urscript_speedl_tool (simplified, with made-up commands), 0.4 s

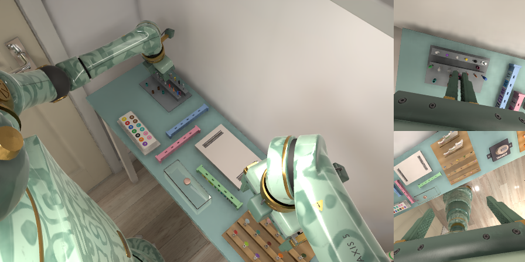R 127 565 156, 0 100 0, 48 0 -88, 110. L -103 855 713, 16 98 13, 68 -1 -74, 7. Base. Camera 932, 1 87 50, 100 -1 0

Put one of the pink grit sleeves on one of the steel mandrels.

right: speedl(in_tool([0.000, 0.000, 0.000, 0.00, 0.00, 0.00]), a=5)
right: rq_move(0)
left: speedl(in_tool([0.001, -0.003, 0.001, 0.00, 0.00, 0.00]), a=5)
left: rq_move(244)
set_base([0.000, 0.000, 0.000])
